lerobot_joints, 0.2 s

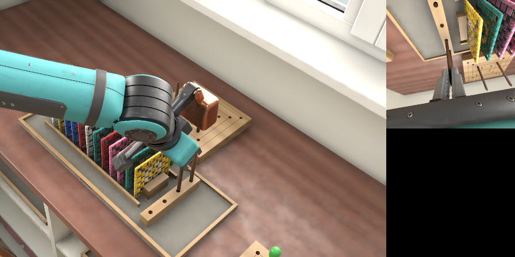R joints 50 -10 115 24 54 -51, 479 -387 941, 49 -8 -87, 16 99 0, 6. Camera -34 -667 1593, 64 33 -70, 55 -83 11
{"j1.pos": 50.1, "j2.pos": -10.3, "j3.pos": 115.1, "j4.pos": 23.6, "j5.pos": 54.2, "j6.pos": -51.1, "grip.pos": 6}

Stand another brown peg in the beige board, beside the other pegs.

{"j1.pos": 48.2, "j2.pos": -10.3, "j3.pos": 112.1, "j4.pos": 22.1, "j5.pos": 56.3, "j6.pos": -47.6, "grip.pos": 0}
